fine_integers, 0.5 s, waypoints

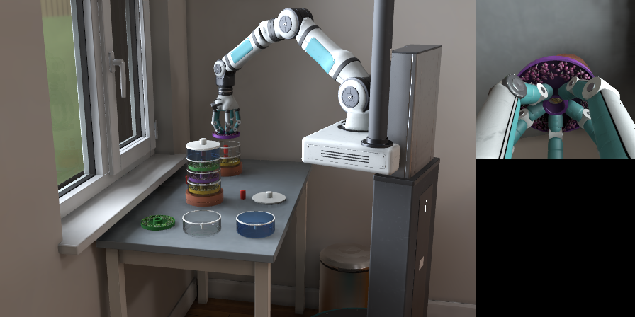R 687 -171 189, 0 0 -100, 68 -74 0, 22, tips 0 -19 144, 18 -5 144, 11 16 144, -12 16 144, -18 -6 144. Base. Camera -600 1783 713, 51 -82 -26, -85 -53 -1
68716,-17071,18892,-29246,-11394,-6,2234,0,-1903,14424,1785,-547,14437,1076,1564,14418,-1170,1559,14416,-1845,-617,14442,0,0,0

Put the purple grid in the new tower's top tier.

72089,-21908,15771,-29298,-11406,-69,757,0,94,13116,-1315,254,12037,-625,-1036,12118,829,-941,12116,1155,542,12056,73,1,-1
